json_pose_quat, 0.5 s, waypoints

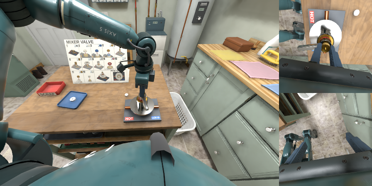R 310 -439 256, 0 0 -100, 0 -100 0, 110. L 420 52 154, 0 0 -100, 100 3 0, 23. Base. Head 10 46. Camera 108 13 469, 69 12 -72, 17 -99 0
{"right": {"position": [0.310, -0.439, 0.256], "rotation": [0.000, -1.000, 0.000, -0.001], "gripper": 0.110}, "left": {"position": [0.420, 0.052, 0.154], "rotation": [0.003, -0.696, -0.718, 0.000], "gripper": 0.023}, "base": [0.000, 0.000, 0.000], "head": [0.169, 0.798]}

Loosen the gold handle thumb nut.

{"right": {"position": [0.311, -0.438, 0.256]}, "left": {"position": [0.420, 0.053, 0.154], "rotation": [0.005, -0.692, -0.722, -0.002], "gripper": 0.036}}
